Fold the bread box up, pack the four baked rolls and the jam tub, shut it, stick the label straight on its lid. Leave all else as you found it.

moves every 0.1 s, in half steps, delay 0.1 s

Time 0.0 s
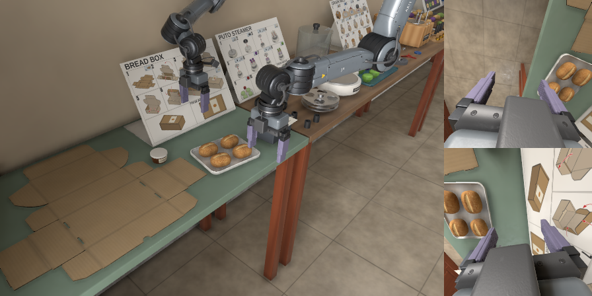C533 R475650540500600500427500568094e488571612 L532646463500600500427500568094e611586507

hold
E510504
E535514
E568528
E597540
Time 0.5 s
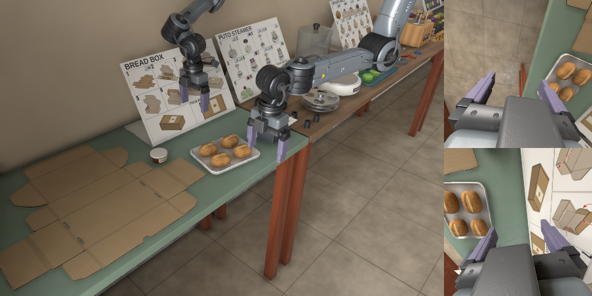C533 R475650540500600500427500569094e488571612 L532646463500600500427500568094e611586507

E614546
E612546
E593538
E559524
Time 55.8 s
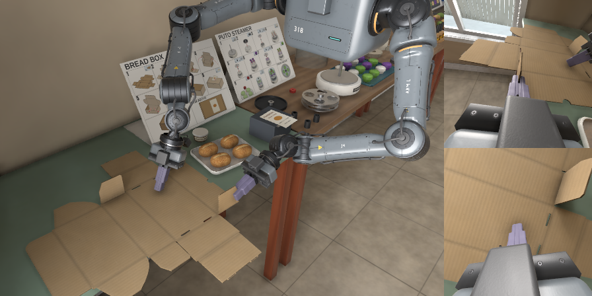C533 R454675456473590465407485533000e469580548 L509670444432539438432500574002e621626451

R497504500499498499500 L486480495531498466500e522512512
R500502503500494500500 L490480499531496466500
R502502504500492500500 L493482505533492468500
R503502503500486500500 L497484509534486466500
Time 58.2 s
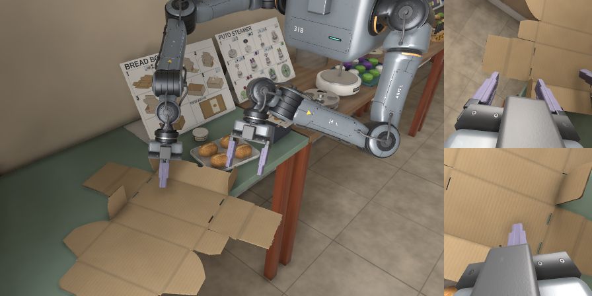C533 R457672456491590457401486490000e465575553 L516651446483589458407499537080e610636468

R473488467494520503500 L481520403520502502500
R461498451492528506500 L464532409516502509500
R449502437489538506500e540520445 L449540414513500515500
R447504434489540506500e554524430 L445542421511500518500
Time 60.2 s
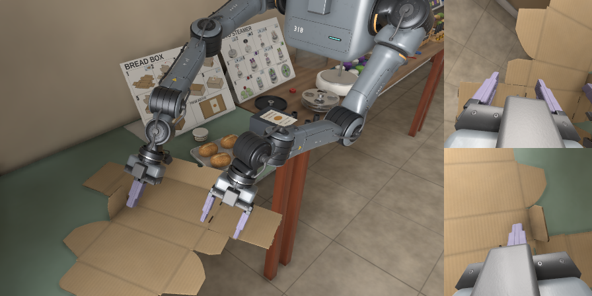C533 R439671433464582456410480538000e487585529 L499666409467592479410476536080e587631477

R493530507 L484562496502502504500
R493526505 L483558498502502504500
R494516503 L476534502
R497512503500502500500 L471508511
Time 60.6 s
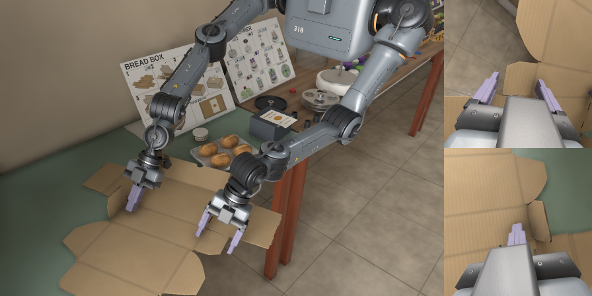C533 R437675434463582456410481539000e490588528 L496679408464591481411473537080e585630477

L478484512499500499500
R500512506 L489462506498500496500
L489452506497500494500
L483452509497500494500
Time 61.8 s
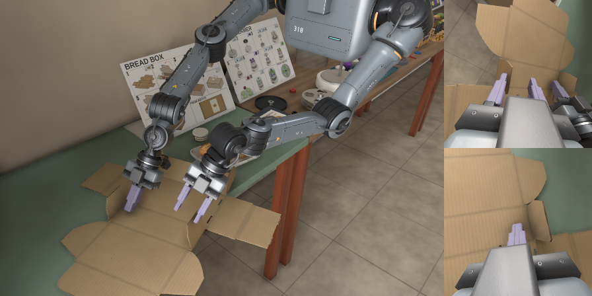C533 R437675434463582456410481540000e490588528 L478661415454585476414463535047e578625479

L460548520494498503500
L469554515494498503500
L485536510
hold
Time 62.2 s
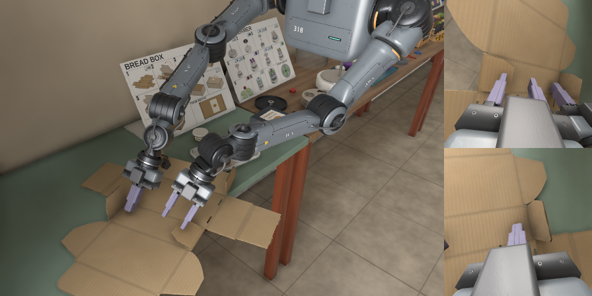C533 R437675434463582456410481540000e490588528 L470671419452583473414462535047e574623480

hold
L506498500501500499500
L528476490503502494500
L552454480504502487500
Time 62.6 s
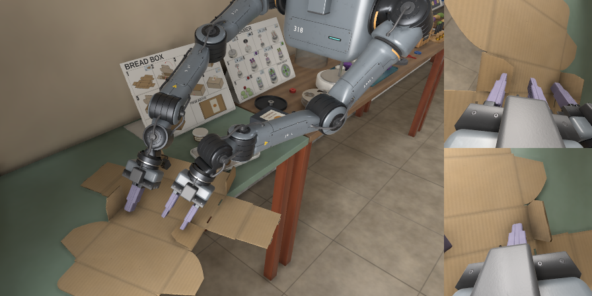C533 R437675434463582456410481540000e490588528 L470670419452584473414463535047e574623480

L563466476500502473500
L557486477496504461500
L544498479503504456500
L533504479514502458500
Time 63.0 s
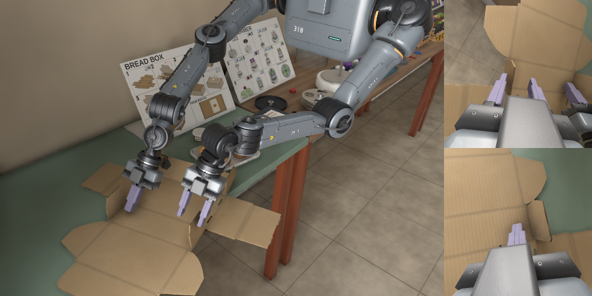C533 R437675434463582456410481540000e490588528 L482664414471592474409483538047e577623475

L519504485517502470500
L508502494516502482500
L504504496515502487500
L503504494515500487500
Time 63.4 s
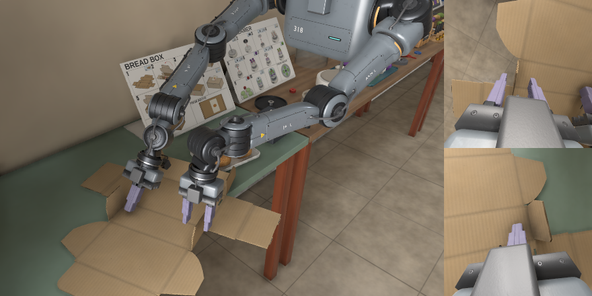C533 R437675434463582456410481540000e490588528 L486665411490598485408496538047e569610467

L501502493515500487500
R503502506 L504500498514500491460
R503476506 L504498504507500495460
R504458504 L505504507501500499460
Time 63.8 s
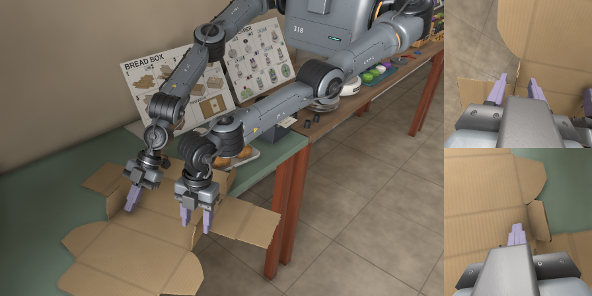C533 R437675434463582456410481540000e490588528 L486665409498600495407500538047e561590462

R499468501
hold
L503500497500500500468
hold
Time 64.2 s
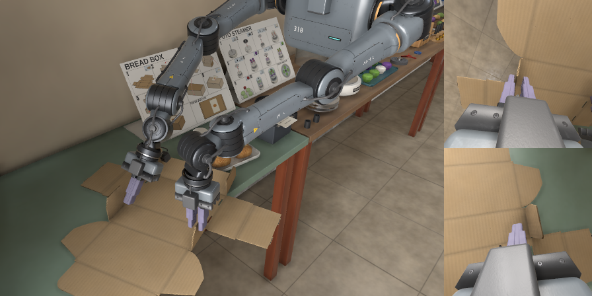C533 R437669435463582457410481540000e485584531 L486665410498600495408500538010e561590462

hold
hold
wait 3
R500500503 L500502503
L500504503
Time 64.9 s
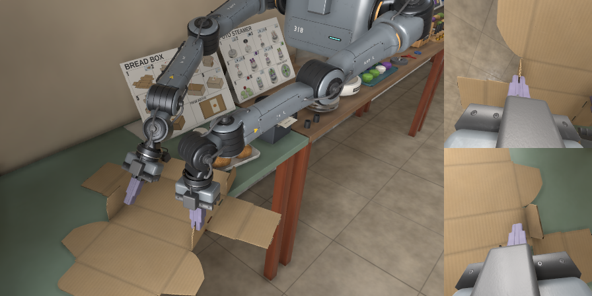C533 R437670435463582457410481540000e485584531 L486665410498600495408500538002e561590462

R499502501
hold
hold
R498470517500498500534 L494500500493504505500
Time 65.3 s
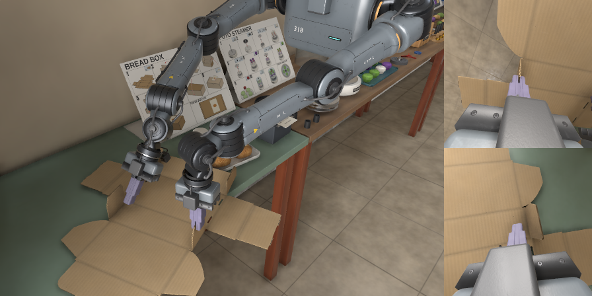C533 R437670435463582457410481540000e484584531 L486665410498600496407500538002e561590462

R497440533e430446558 L490498505485508508500
R492426553e425438569 L485496513478512512500
R500432574e425444586 L478492515468518517500
R503436585503502497500e434448592 L477492516461522521500
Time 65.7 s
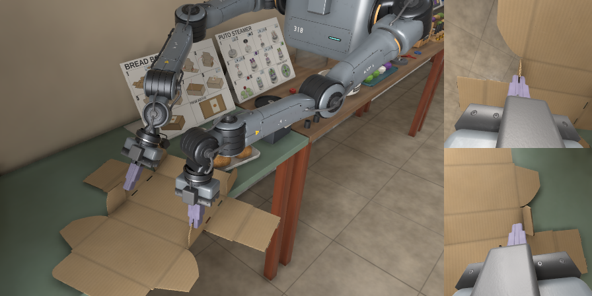C533 R436659441463582456410480539003e472575541 L484664411493599487410499543002e565604466

R499450581507510487500 L478492521458524524500
R491468563512518478500 L479494519460524526500
R482486540518528465500 L484496518463524528500e572556496
R478496526521534460500 L487496517467522527500e569544490
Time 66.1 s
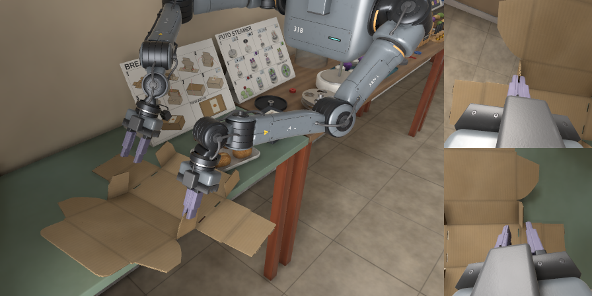C533 R436648458467587462412486545034e463567555 L480662415473589463418499558003e578621470

R485500519518532465500 L491498513472518521500
R488500516516526471500e544490432 L492500512478516518500
R488502516515522475500e555492423 L492500512481514515500
R492496509511516483500e557500433 L495500509485510510500
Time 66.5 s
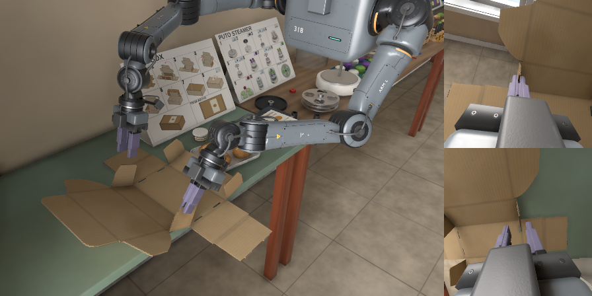C533 R432648463486597481422501563034e470565543 L477661419454575452427499568002e590628468

R497496503 L499500501492506506500
L500502500
L500500500496502502500
hold
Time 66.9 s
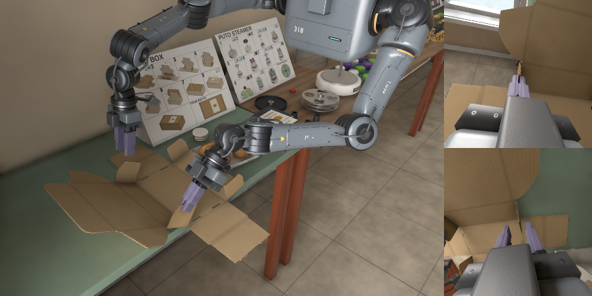C533 R431647464492599486427504568034e477565534 L477661420449570450430499571002e593629468

hold
L497500503489496500500
L496500507480492501500
R500504503 L499500507477492504500
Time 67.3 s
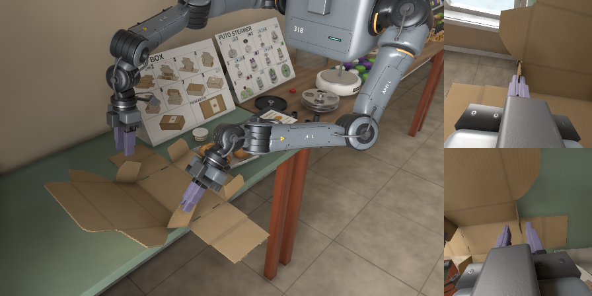C533 R431647464492599486427504568034e477565534 L476661420449568447429502570002e593629467

R502506504 L502500507479492508500
R500508506 L503500508479494511500
R500510506 L503500508481496512500
R502506504500498500500 L503500506488498508500
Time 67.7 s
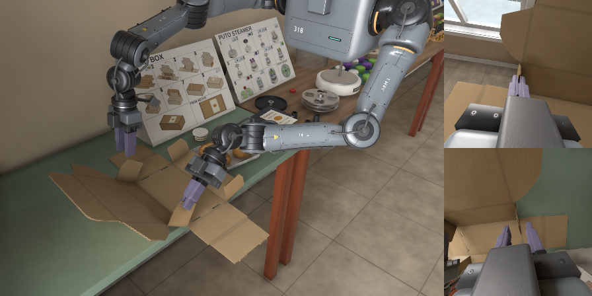C533 R431649465492599486427504569034e476565535 L477661422450557435425509565002e593626463

hold
hold
hold
R501528499
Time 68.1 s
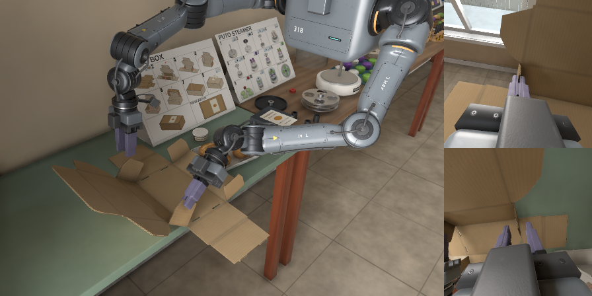C533 R431649466492599486427504568034e475566536 L477661423449552432424510564002e593626462

R501552496501500499500
R503558494
R500546492
R498526496
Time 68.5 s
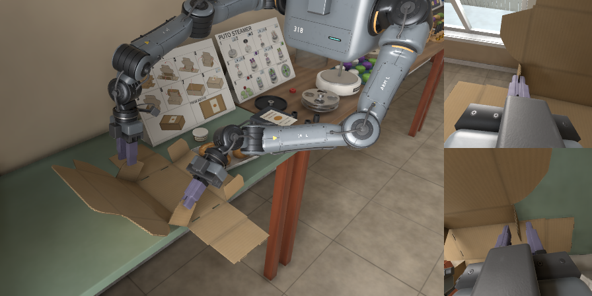C533 R431658465493599486427504568034e481572531 L477661423449552432424510564002e593626462

hold
hold
R499500501500500500466
hold
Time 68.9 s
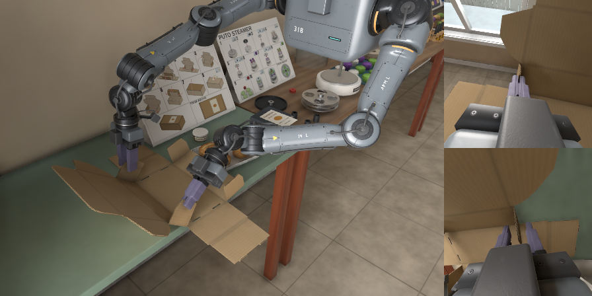C533 R431661464493599486427504568034e485575528 L477661423449552431424510564002e593626462

R500500500
hold
hold
hold
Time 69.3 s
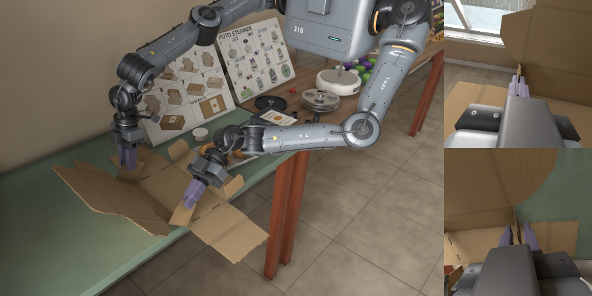C533 R431661464493599486427504568019e485575528 L477661423449552432424510564002e593626462

hold
hold
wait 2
L500500500499500501540
L500500500499500501540
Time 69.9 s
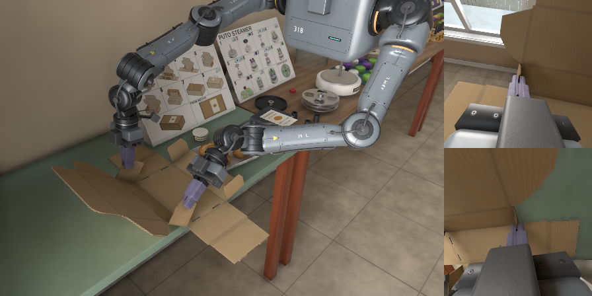C533 R431661464493599486427504568002e485575528 L477661423449552432424510564002e593626462

L500500500499500501540
L500500500499500501540
L500500500499500501529
hold
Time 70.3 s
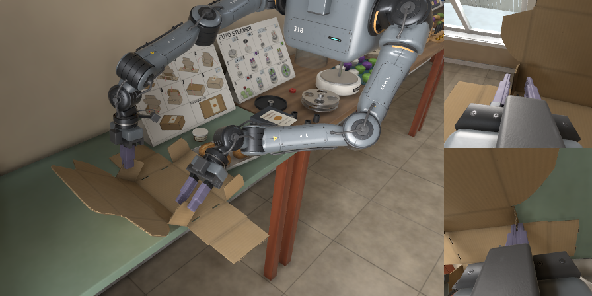C533 R431661465493599487427504568002e485575528 L477661423449552431424510564040e593626462

hold
hold
R498502496 L515480514500500500490
R497502494497500503500 L538444538
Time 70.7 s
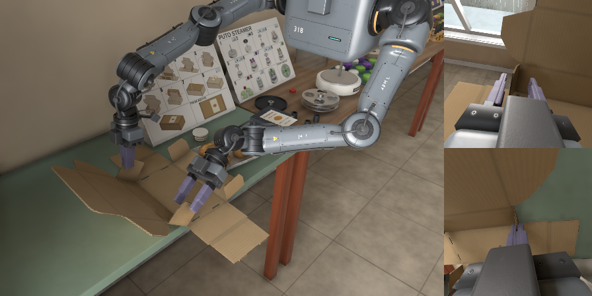C533 R431661465494599487427504568002e485575528 L477660423449551431424510564048e593626462

R495504490493498507500 L560422544
R494504483490496510500 L569416531500500503500
R491502475485494513500 L572416520
R489502471482494516500 L574422517499498504500
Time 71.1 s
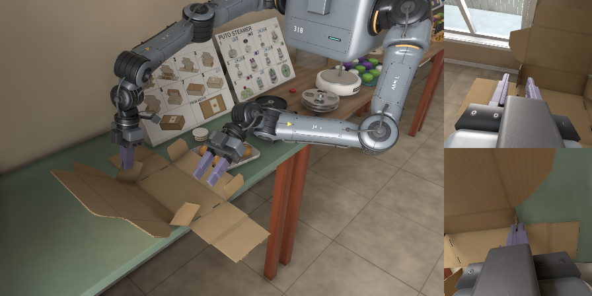C533 R430661463489598483425504567003e481574532 L490643431447551432424508565038e602624454

R488502472482496516500 L569446523499498504500e517420423
R489502474484496515500e469514542 L554484533500500506500e496412434
R491504475482496513500 L543518542500500506500e470404445
R491504481483496512500 L533550553500498506500e446398461
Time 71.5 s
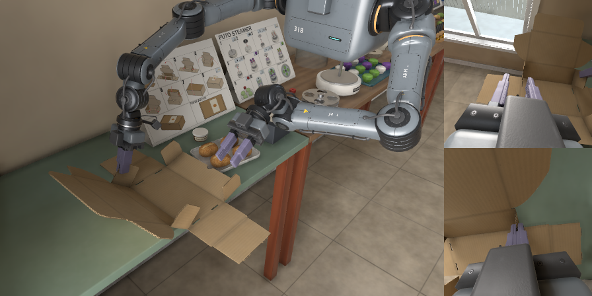C533 R428661457480594471423503563003e473575541 L504635438445548432424505565038e606608438

R492506479485496513500 L525568556500498506500e424406484
R491506478484496515500 L524582563500498506500e410424509
R492508479482496513500 L525588567500498506500e405450532
R495510487488496510500 L519560547502498504500e436480531
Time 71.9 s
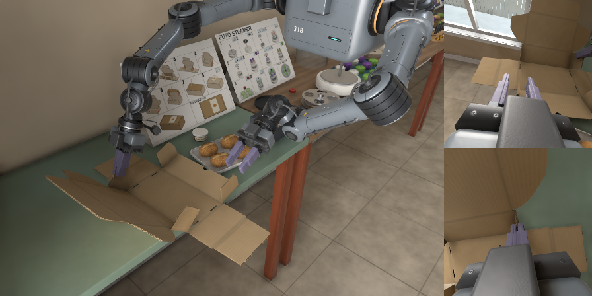C533 R427660453473588461421502561003e469577546 L510651451443545431423501564038e589588435

L509522519501500501500e481498512
L506504500
hold
hold
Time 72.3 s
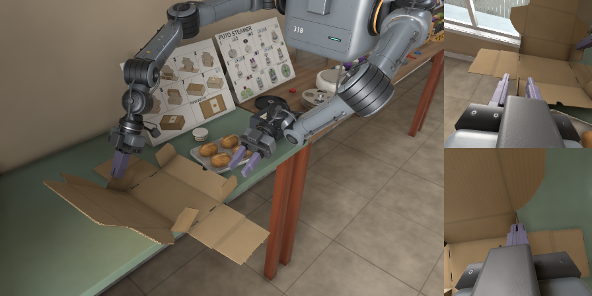C533 R426660451471586458420502560003e468578548 L511656455443544431423500564038e581585439

hold
hold
L503500503
hold
hold
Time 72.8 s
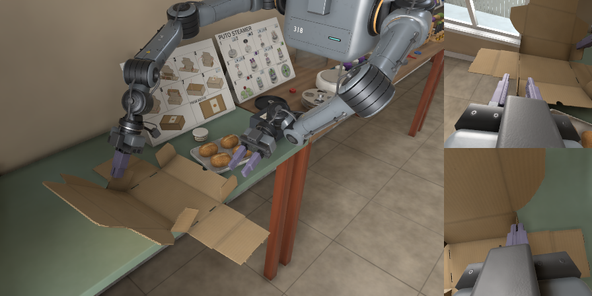C533 R426660451471586458420502560003e468578548 L511656455443545431423500564038e581585439

L503500500
hold
L503512508499498501500
L504542525496496504500e463508531
L497558527496494504500e472530534
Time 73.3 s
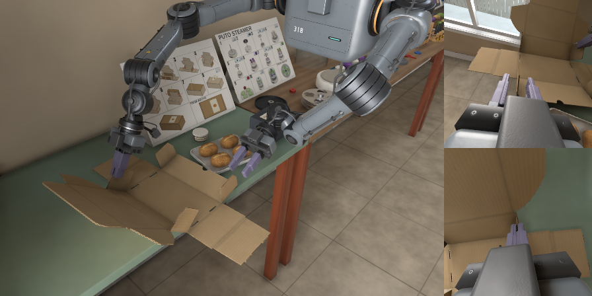C533 R426660451470586458420502560003e468578548 L511659456443543430422500563038e579585440

L484548499e508550515
L479530475499498499463e531544496
L489514479
hold
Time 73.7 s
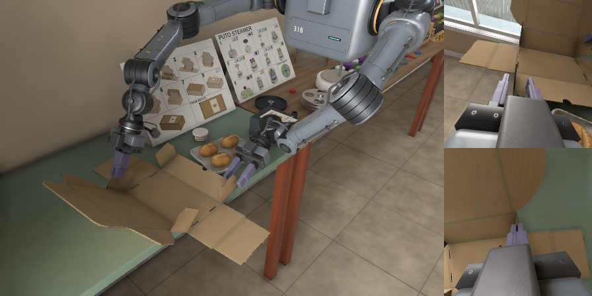C533 R426660451471586458420502560002e468578548 L508668455445541427420501561038e579593444

hold
hold
hold
hold
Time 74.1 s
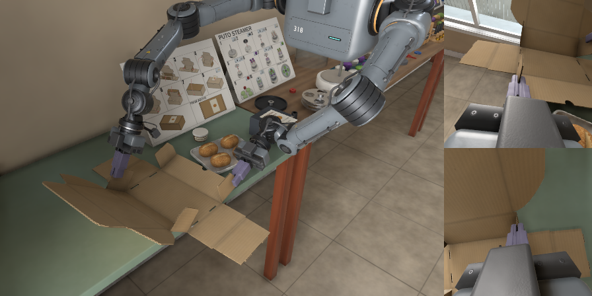C533 R425660451470586458420501560003e468577548 L508668455445541428421501561003e580594443

hold
L497500500504500498500
R507512507 L494496497512500492500
R509512508 L491494495521502486500
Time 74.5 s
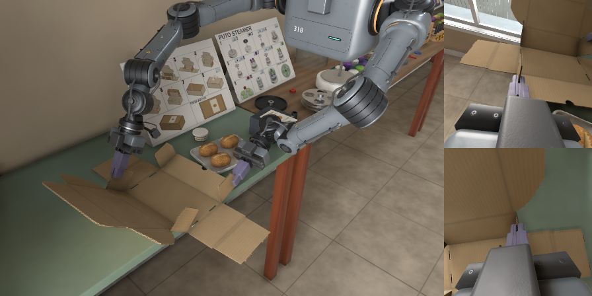C533 R426660451470586458420501560003e468577548 L508667455446544428421501561002e581595443

R512512511 L488492492522502485500
R512512514 L487492491522500485500
R512512514 L485492489522500485500
R515512514 L487494488522500485500
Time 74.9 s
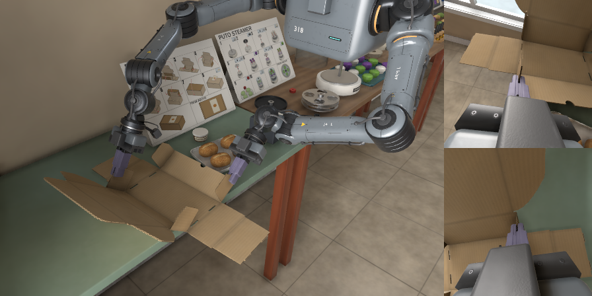C533 R426660452469584457420501560003e466578551 L506665453453562437421501561002e603611442

R515512514 L488494486522500485500
R516512515 L488494486521500486500
R516512515 L487494482525498482500
R519512515504494496500 L482494478532498478500
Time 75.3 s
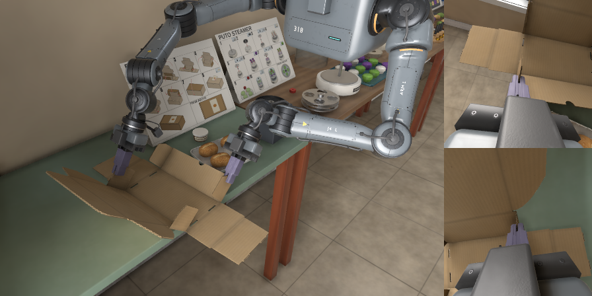C533 R426660454468584457421501561003e465578553 L504663451462578450421501562002e613630457

R519512518504492496500 L481496477536498473500
R522512518503490494500 L479498472538498470500
R522512518503492497500 L478502471543498469500
R522514515500492500500 L476506473544498467500
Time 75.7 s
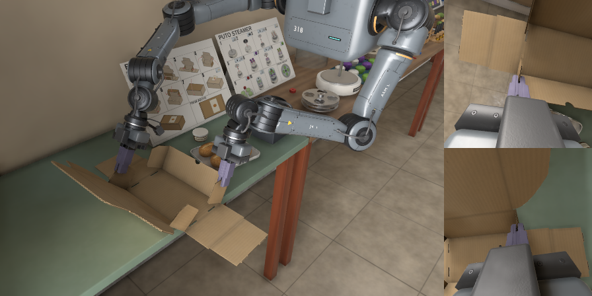C533 R427660457469584455420502560003e463578557 L501662445482596476421501562002e598637479

R520514511497492503500 L478510474541498467500
R520514511497494503500 L481512480537498472500
R522516509497494503500 L484512482534498475500
R520516508 L488508489525500482500
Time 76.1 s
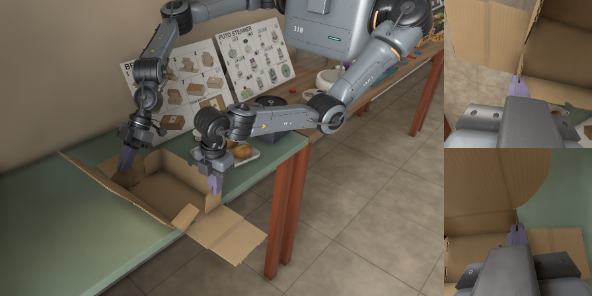C533 R428660458465580451419501559003e461579563 L496663440507599509421500561002e574622479

R517516505503494497500 L494504497510500493500
R517516505
hold
hold
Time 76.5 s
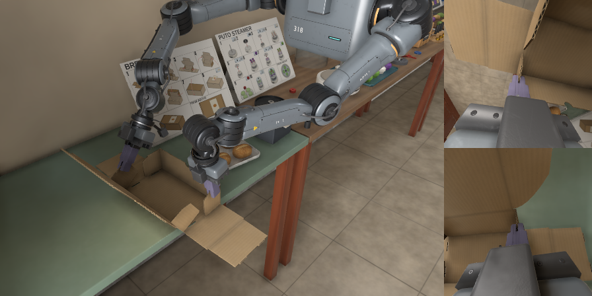C533 R429660459464578449420502559003e461580565 L495663438513598516421501562002e567613475

R513512507494498503500 L497502503501500501500
R510510510486502509500 L497502503501502501500
R508510512482502513500 L497502503500502500500
R508510512481502515500
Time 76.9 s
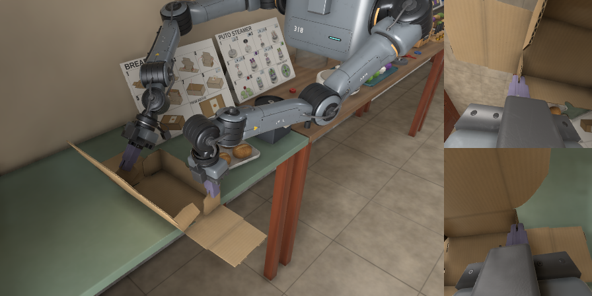C533 R430660460459572444420502560002e460581569 L495663438513598516422500563002e567613475

R510512515479502516500e496516534
R510512515479502516500e498514526
R508510512488500510500
hold
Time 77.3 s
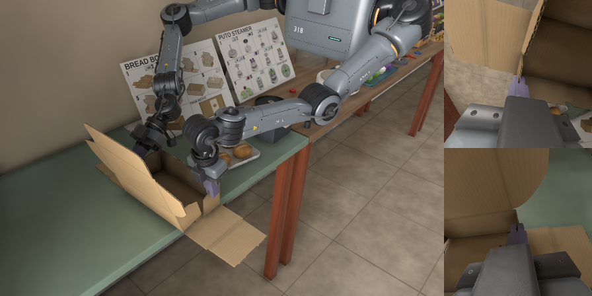C533 R432661462450556434421501561002e459585577 L495663438513598515422500563002e566612475

hold
R505514507501502501500
R508520512499504504500
R512524517500504503500
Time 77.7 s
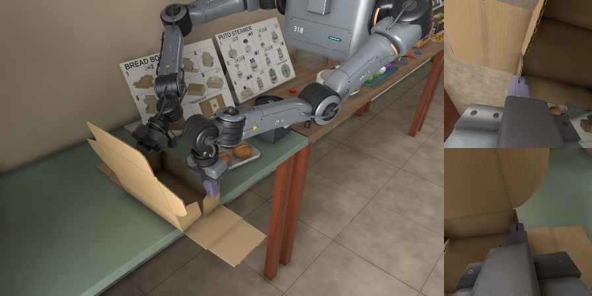C533 R432661463448554434421501562002e459585577 L495663438513598516422500563002e566612475

R514528521
R516530523
R516530523
hold
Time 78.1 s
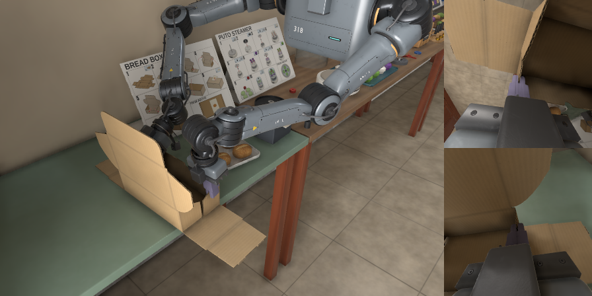C533 R434663465447552433422500563003e459587579 L495663438513598515422500563002e566612475

R508520512506500497500
R505514507
R503510506
hold
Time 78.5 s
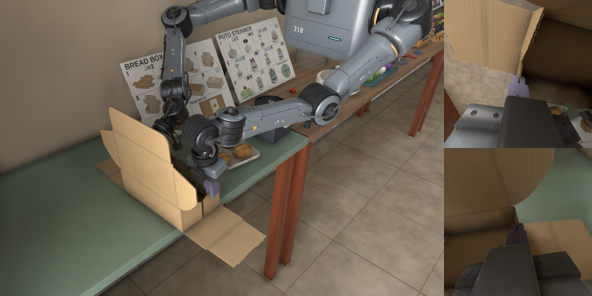C533 R435664466447553434422500563002e459587579 L495663438513598515422500563002e566612475

hold
R499504501 L499500501
R495500493 L497498497
R488500475503498500500 L491498481500498500500
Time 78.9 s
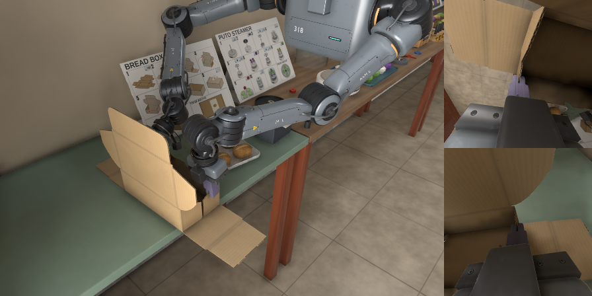C533 R434664466447554435422500563002e459587579 L495663438513598515422500563002e566612475

R481502458 L484500464500496500500
R478502450499496501500e511502456 L481498455
R480502454 L483500462500498500500
R489506476 L491502481
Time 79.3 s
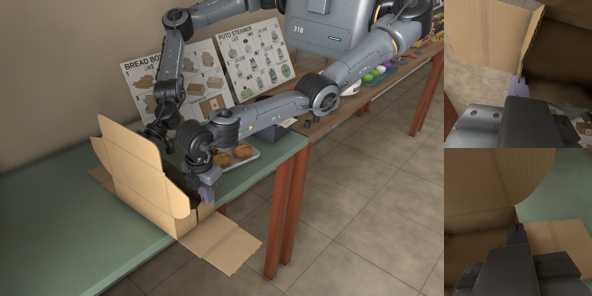C533 R430664457449555434421500561002e461587572 L491663431512598515421500561002e562603470

R500510497 L498502496
R505510507
hold
hold
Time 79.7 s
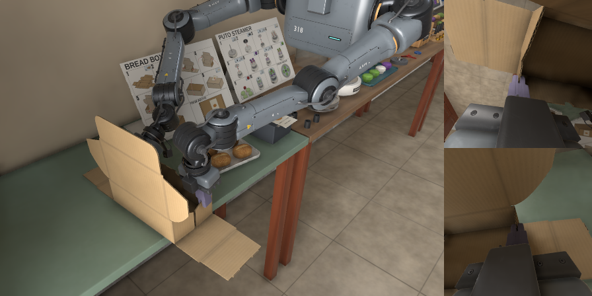C533 R429664454448553433421500561002e462588569 L490663429512598515421500561002e560597468

L503504503501498499526
hold
hold
hold
